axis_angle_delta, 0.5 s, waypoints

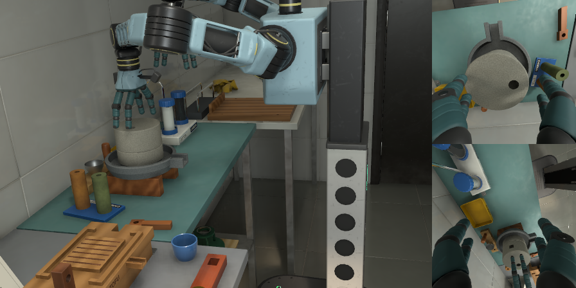R 429 -35 1107, 3 8 -100, -95 31 0, 110, tips 19 -63 131, 19 63 131, -19 63 131, -19 -63 131. L 447 232 1011, 1 0 -100, 8 100 0, 112, tips 19 65 130, 19 -67 130, -19 -65 130, -19 67 130. Base. Camera -179 1368 1367, 31 -89 -33, -95 -31 -7

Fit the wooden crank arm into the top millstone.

right position: -0.1 0.1 0.0; rotation: -0.87 -0.49 -0.05 0.1; gripper: 11.0; index: 0.0 0.0 0.0; middle: 0.0 0.0 0.0; ring: 0.0 0.0 0.0
left position: -5.9 10.8 -0.1; rotation: -0.06 -0.96 -0.26 3.3; gripper: 7.4; thumb: 0.0 -2.3 0.1; index: 0.0 2.2 0.1; middle: 0.0 2.2 0.1; ring: 0.0 -2.3 0.1
base: 0.0 0.0 0.0
